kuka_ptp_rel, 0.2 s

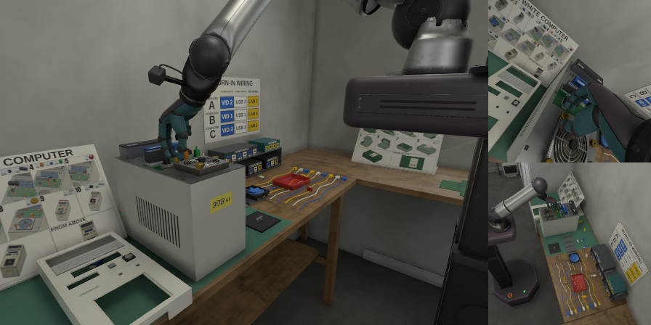R joints 0 56 46 110 68 -51 -60, 495 253 279, 0 1 -100, 100 -2 0, 22, tips 15 28 125, 24 65 125, 6 65 125, -10 40 66, -21 39 60. Torso joints 893. Base. Camera -26 614 422, 63 -73 -26, -76 -65 0

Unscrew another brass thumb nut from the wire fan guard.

PTP_REL {A1 -5.60, A2 3.35, A3 0.17, A4 -9.21, A5 14.32, A6 -13.42, A7 11.75}
GRIP(22.2)
